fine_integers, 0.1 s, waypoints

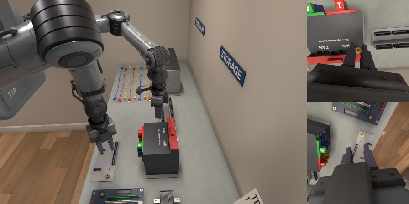R 302 -35 227, 0 0 -100, -89 -46 0, 30. L 516 171 217, -1 0 -100, 26 97 -1, 17. Base. Camera 499 -557 806, -1 82 -58, 100 -2 -4
30152,-3529,22704,26836,-16254,21,3043,51581,17119,21686,-4139,-31089,89,1671,0,0,0

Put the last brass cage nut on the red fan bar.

27737,-1815,14334,24607,-19486,21,3043,56609,17925,21284,-1267,-31433,61,21,10,0,-4
